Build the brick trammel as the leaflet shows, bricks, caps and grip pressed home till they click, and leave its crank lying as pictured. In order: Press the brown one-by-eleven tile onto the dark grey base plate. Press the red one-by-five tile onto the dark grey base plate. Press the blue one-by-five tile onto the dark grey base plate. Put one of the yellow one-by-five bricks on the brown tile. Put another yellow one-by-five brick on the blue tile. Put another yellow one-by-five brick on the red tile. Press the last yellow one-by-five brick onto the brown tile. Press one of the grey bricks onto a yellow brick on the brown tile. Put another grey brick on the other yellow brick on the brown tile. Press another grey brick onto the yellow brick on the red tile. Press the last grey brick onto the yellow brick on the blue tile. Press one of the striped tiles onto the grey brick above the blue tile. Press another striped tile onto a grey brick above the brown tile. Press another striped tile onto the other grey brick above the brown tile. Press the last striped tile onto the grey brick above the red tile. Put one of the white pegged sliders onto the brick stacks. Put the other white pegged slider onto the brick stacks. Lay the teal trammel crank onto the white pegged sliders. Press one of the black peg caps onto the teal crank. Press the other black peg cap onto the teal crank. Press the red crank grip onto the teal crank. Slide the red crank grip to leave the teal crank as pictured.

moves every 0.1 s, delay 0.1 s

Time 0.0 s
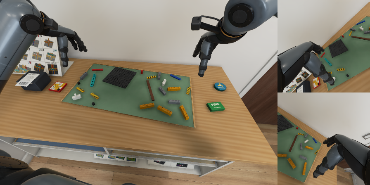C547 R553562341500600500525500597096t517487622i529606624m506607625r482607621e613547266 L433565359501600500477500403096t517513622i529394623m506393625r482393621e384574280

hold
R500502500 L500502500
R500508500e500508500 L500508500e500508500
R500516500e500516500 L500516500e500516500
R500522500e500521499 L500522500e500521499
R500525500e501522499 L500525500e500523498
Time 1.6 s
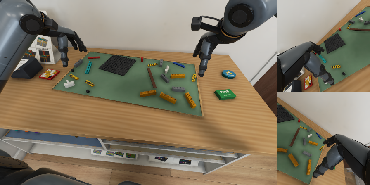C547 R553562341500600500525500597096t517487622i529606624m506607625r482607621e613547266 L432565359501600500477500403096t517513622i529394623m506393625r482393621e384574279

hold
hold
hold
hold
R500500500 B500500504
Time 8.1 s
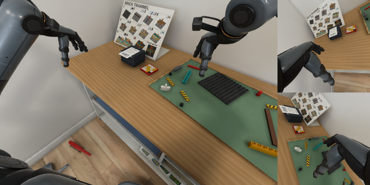C547 R554562340500600500525500597096t517487622i529606623m506607625r482607621e611547268 L433566359501600500477500403096t517513622i529394623m506393625r482393621e382574275

B520498426
B519498431
B519498435
B517499440
B515499445
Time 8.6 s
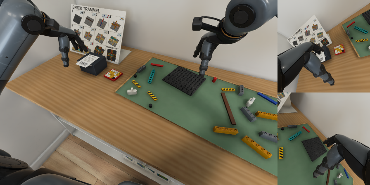C547 R553562340500600500525500597096t517487622i529606623m506607625r482607621e611547267 L433566359500600500477500403096t517513622i529394623m506393625r482393621e382574276

B513499451
R499499499 B512499456
L499499499 B510499463
R499500500 B508499471
B505499479
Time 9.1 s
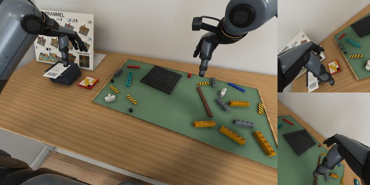C547 R553562340500600500525500597096t517487622i529606623m506607625r482607621e612547266 L433565359500600500477500403096t517513622i529394623m506393625r482393621e383574278

L498500499 B503499487
R498499500 B501499494
L499500499
hold
hold
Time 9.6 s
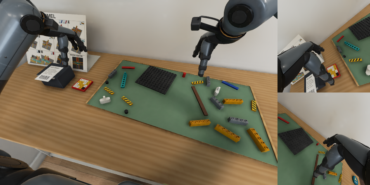C547 R553562341500600500525500597096t517487622i529606623m506607625r482607621e613547266 L433566359500600500477500403096t517513622i529394623m506393625r482393621e384574279

hold
Lm500501500 B500500500
Lm500515500r501508501
Lm500547486r503537497
Li500501500m500556466r505563472
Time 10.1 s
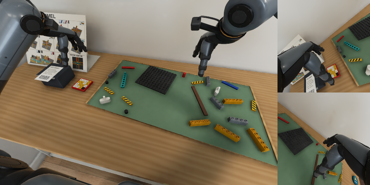C547 R553562341500600500525500597096t517487622i529606623m506607625r482607621e613547266 L433566359500600500477500403096t517513622i529394623m506401625r482397622e384574279

Lm500545454r504557453
Lm500520463r502531450
Lm500506481r500507470
Lr500499489
Lm500501498r500499496
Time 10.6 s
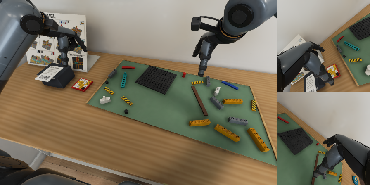C547 R553562341500600500525500597096t517487622i529606623m506607625r482607621e613547266 L433566359500600500477500403071t517513622i529395624m506456576r487460569e384574279

R504497498 L505501499500501500500t500495502i499510502
R510493495 L513503499500503500500t500489502i498516500
R523492489 L525506498500506500500i499515498
R539493481 L539510496500509500500t500490501i499512493
R551495476 L551513495500512500500t500491496i499511486
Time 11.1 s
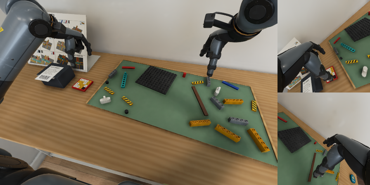C547 R563559336500600500525500597096t517487622i529606623m506607625r482607621e618546257 L444569358500600500468500405051t517502624i527413622m506457575r487459567e385574282

R557498473 L558514495500513500500t500490492i499511487
R559500473 L559515495500514500500t500489488i499510491
R559500472e509485432 L559516495500514499500t500489487i499510497
R550500476e501480440 L551514495501512499500t500489490i499506499
R535500483e496479456 L536509497501509499500t500490495i499505500
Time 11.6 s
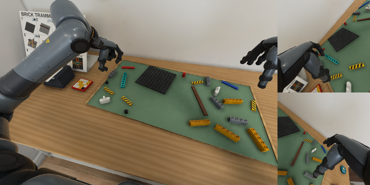C547 R591559323500600500525500597096t517487622i529606623m506607625r482607621e625542228 L472576355500600499447499415027t517486611i526428609m506457575r487459567e391573292

R524500489e493479471 L524506498500506499500t500491498
R519500492e494486478 L519506499500505499500t500500499i500504499m500500499
R519500492e499504486 L520506499500505500500t500501500i500501500m500499500
R521501489e504522493 L523506498500505500500t500499500
R533502485e507540493 L536509497500508500500
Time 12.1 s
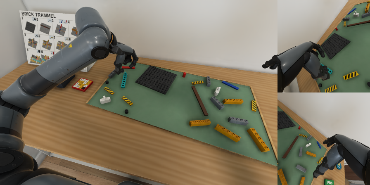C547 R605558317500600500524500597096t517487622i529606623m506607625r482607621e624535212 L486580354500600500438500422019t517480608i526433609m506456575r487459567e399575299

R544504480e504542488 L551513496500512499500t500500499
R539508482e501533486 L559515495500514499500t500499500m500501500
R525510487e500522492 L560515495500514500500t500498500
R512506494e500510496 L559515495501514500500
Re500503498 L559517495501514499500
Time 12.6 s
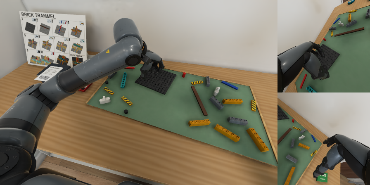C547 R622562308500600500525500597096t517487622i529606623m506607625r482607621e625553207 L515587352499600499421499439016t517477608i526432609m506456575r487459567e416578310

L560516496500514499500
L561516496500514499500
L561516495500514499500
L560515495500514499500
L557512495501514499500
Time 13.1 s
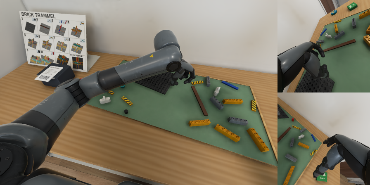C547 R622562308500600499525501597096t517487622i529606623m506607625r482607621e625554207 L548597349499600499408499462015t517475608i526432609m506457575r487459567e442578317

L553508496501512499500
L539508497500509499500
L523510498500506499500
L510507500500503499500
hold
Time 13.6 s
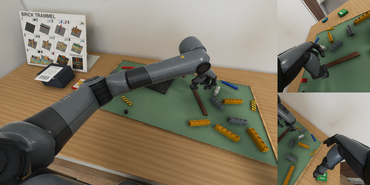C547 R622562308500600499525501597096t517487622i529606623m506607625r482607621e625554207 L570602347499600500402499479015t517475608i526432609m506457575r487459567e463575317

L500500500500500499500
hold
hold
L499505499
L498511497
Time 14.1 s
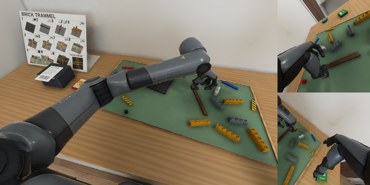C547 R622562308500600499525501597096t517487622i529606623m506607625r482607621e625554207 L570603347500600500402500480015t517475608i526432609m506457575r487459567e463575317

L497513495
L497512495
L498510496
L498509497500499500500
L499507498
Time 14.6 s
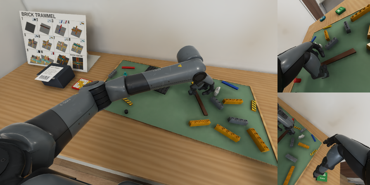C547 R622562308500600499525501597096t517487622i529606623m506607625r482607621e625554207 L569609345500600500402500479015t517475608i526432609m506457575r487459567e461579316

L499505498
hold
hold
L500500500
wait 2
L500501501
L501502501
L502503501
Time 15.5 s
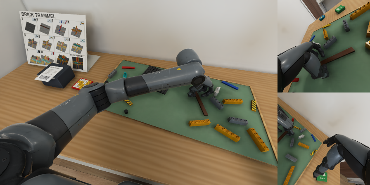C547 R622562308500600499525501597096t517487622i529606623m506607625r482607621e625554207 L569611345500600500402500479015t517475608i526432609m506457575r487459567e461580315

L502503502
L501503502
L501502501
L501502501
L502503502
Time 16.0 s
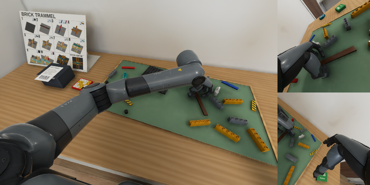C547 R622562308500600499525501597096t517487622i529606623m506607625r482607621e625554207 L570613345500600500402500479015t517475608i526432609m506457575r487459567e462580315

L502503502
L501503502
L499500500
hold
Li500499500
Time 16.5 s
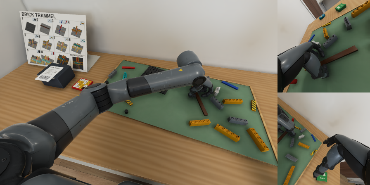C547 R622562308500600499525501597096t517487622i529606623m506607625r482607621e625554207 L570613346500600500402500479015t517475608i526432609m506457575r487459567e462580315

hold
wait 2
L499499500t500496500i500504500
L499498500501500499500t500495500
Li500505500
Li500505500
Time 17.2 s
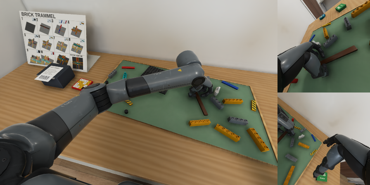C547 R622562308500600499525501597096t517487622i529606623m506607625r482607621e625554207 L570613346501600501402501479009t517471608i526436609m506457575r487459567e462581315

L500499499i500505500
Lt500499500i500505500
Lt500498500i500505500
Lt500497500i500505500
Lt500497500i500505500
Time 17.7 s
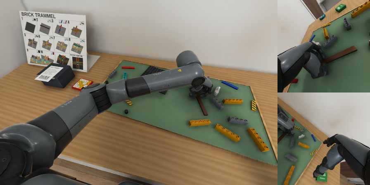C547 R622562308500600499525501597096t517487622i529606623m506607625r482607621e625554207 L570613346501600501402501479004t518469608i525442609m506457575r487459567e462581315

Lt500500499i500501499
L500500500t500499499i500502498m500500497r500500498
Lr500500497
L500498500t501497499i500503499m500500497
L500496500m500500497r500500497
